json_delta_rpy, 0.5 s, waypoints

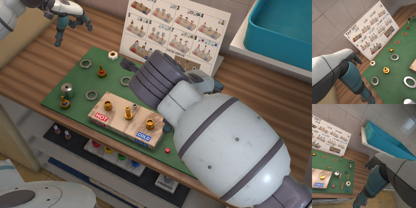R 600 35 377, 0 0 -100, 100 0 0, 119, tips 21 -14 152, 30 130 154, 6 130 155. L 618 658 197, -8 2 -100, -100 -3 8, 86, tips 21 14 152, 22 -129 153, 8 -55 93. Base. Camera 236 -276 1043, 38 46 -80, 76 -65 -1

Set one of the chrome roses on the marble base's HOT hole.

{"right": {"position": {"x": -0.2, "y": 0.0, "z": 0.0}}, "left": {"position": {"x": -7.9, "y": 14.5, "z": -30.3}, "rotation": {"roll": -1.4, "pitch": 0.5, "yaw": 2.0}, "thumb": {"thumb_x": -0.1, "thumb_y": -0.3, "thumb_z": 0.1}, "index": {"index_x": 0.6, "index_y": -0.2, "index_z": 0.0}, "middle": {"middle_x": 0.0, "middle_y": 0.0, "middle_z": -0.1}}, "base": {"forward": 0.1, "left": -0.1, "turn_left": 0.0}}
